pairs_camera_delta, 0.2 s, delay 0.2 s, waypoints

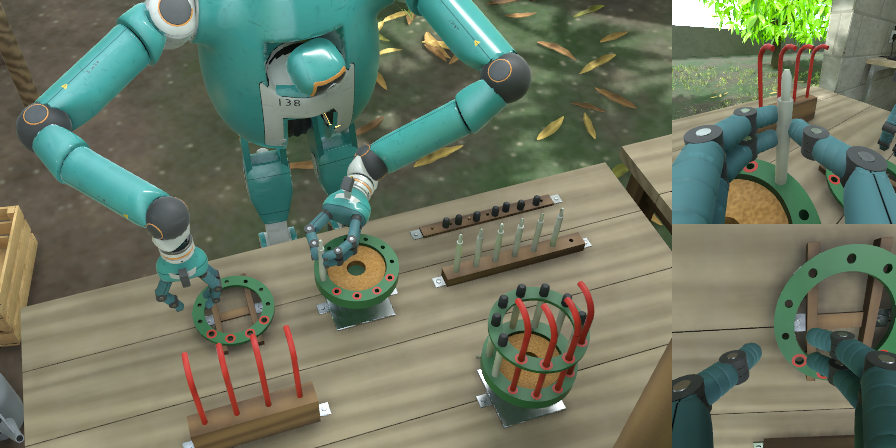R -268 144 1465, 4 66 75, 96 -24 15, 37, tips 0 -28 146, 12 27 147, -12 27 147. L -24 56 1403, -40 75 -53, -92 -28 29, 5, tips 0 11 144, 12 -11 146, -12 -11 146. Base. Camera 1273, -4 -65 -76

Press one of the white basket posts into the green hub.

R: position x=+1 y=+0 z=+1 rotation rx=+0.1 ry=+0.0 rz=+0.0 grip=+1 thumb thumb_x=+0 thumb_y=+1 thumb_z=-1 index index_x=+0 index_y=+1 index_z=+0 middle middle_x=+0 middle_y=+1 middle_z=+0 | L: position x=+0 y=+1 z=+0 rotation rx=+0.1 ry=+0.0 rz=-0.1 grip=+10 thumb thumb_x=+0 thumb_y=+4 thumb_z=+0 index index_x=+0 index_y=-5 index_z=+0 middle middle_x=+0 middle_y=-4 middle_z=+0 | base forward=+0 left=+0 turn_left=+0.0
